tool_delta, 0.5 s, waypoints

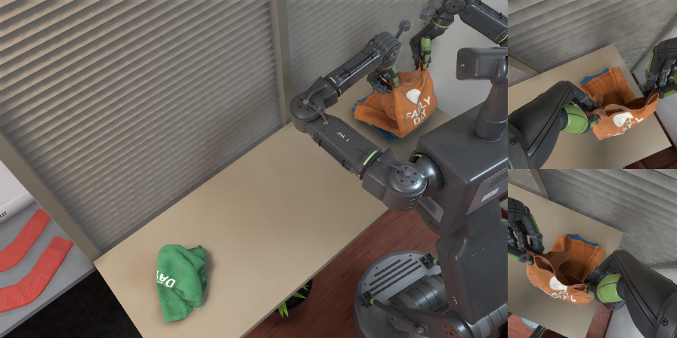R 428 1076 1196, 1 83 -55, -57 46 68, 0, tips 15 39 125, 21 52 126, 5 51 127, -13 47 122, -28 49 109. L 326 1071 1117, 54 83 -11, 56 -45 -69, 0, tips 16 -42 124, 21 -57 126, 4 -56 126, -12 -49 121, -27 -52 109. Base. Camera 1290, -9 79 60, 99 12 0

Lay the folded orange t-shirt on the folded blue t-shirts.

R485624533528501510501t504532485i498480491m500487493r500500500l500500500 L486377537472500489500t501488496i500509497m500504499r500500500l500500500 B500500500
